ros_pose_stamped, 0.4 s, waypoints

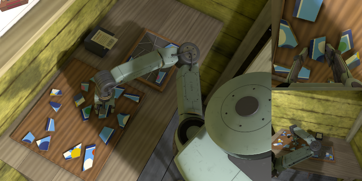R 608 90 30, 0 0 -100, 74 67 0, 54. Base. Camera 172 477 1267, 29 -39 -87, -70 -71 9
pose: {position: {x: 0.6081, y: 0.0903, z: 0.0305}, orientation: {x: 0.408, y: 0.913, z: 0.000, w: 0.000}}
gripper: {position: 0.0545}
base: {forward: 0.0000, left: 0.0000, turn_left: 0.000}

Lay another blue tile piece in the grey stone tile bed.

pose: {position: {x: 0.6081, y: 0.0902, z: 0.0306}, orientation: {x: 0.408, y: 0.913, z: 0.000, w: 0.000}}
gripper: {position: 0.0427}
base: {forward: 0.0000, left: -0.0001, turn_left: 0.000}
